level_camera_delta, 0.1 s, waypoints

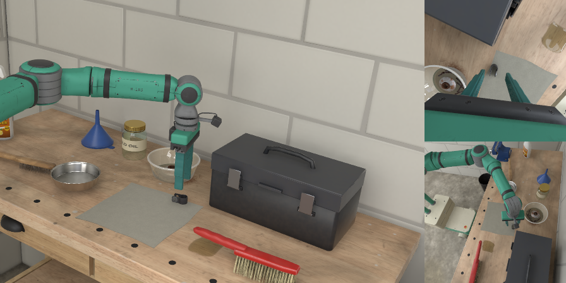R -28 748 1461, 0 100 0, -26 0 -96, 61. Camera 826, 3 39 92, 100 -8 0

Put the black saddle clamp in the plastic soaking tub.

R499500503500501500500
